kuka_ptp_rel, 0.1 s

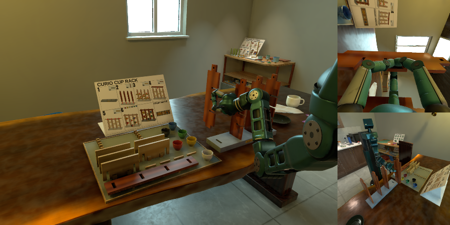R joints 28 38 101 39 -95 6, 694 -174 247, 100 -1 -1, 1 -49 87, 3, tips 0 -6 147, 6 3 149, -15 9 152. Torso joints 528. Base. Camera -126 502 605, 81 -43 -39, -46 -89 2

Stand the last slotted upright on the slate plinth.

PTP_REL {A1 0.05, A2 0.03, A3 -0.12, A4 0.05, A5 0.04, A6 -0.05}
GRIP(25.0)
SET_base({forward -20.1, left 0.0, turn_left -0.18})
